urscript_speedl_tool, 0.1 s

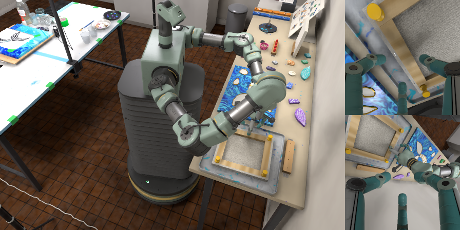R 331 703 711, 19 82 54, 29 -57 77, 50, tips 0 -33 147, 28 16 147, -29 16 147. L 388 1010 863, -2 100 -6, -34 -6 -94, 70, tips 0 43 147, 37 -22 147, -37 -22 147. Base. Camera 1074, 0 73 68, 100 0 0

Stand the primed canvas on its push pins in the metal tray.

speedl(in_tool([0.000, 0.000, 0.000, 0.00, 0.00, 0.00]), a=5) # right
rq_move(165) # right
set_thumb([0.000, 0.000, 0.000]) # right
set_index([0.000, 0.000, 0.000]) # right
set_middle([0.000, 0.000, 0.000]) # right
speedl(in_tool([0.002, -0.007, 0.111, 0.00, 0.00, 0.00]), a=5) # left
rq_move(129) # left
set_thumb([0.000, 0.000, 0.000]) # left
set_index([0.000, 0.000, 0.000]) # left
set_middle([0.000, 0.000, 0.000]) # left
set_base([0.000, 0.000, 0.00])
